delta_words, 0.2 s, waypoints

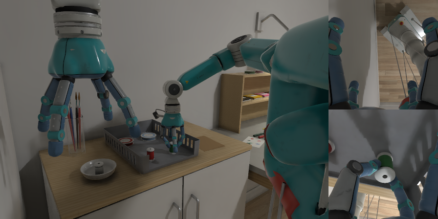R 32 330 790, 1 100 -9, 100 0 6, 14, tips 0 -13 124, 93 0 111, 0 15 124, -94 0 111. L -114 103 312, 0 100 0, 18 0 98, 126, tips 0 73 123, 73 0 123, 0 -73 123, -73 0 123. Camera 1230, 0 23 97, 100 0 0

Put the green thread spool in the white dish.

R left 1 up 3 close 14t500507495i498500501m500487492r502500502 L right 0 tipaway 0
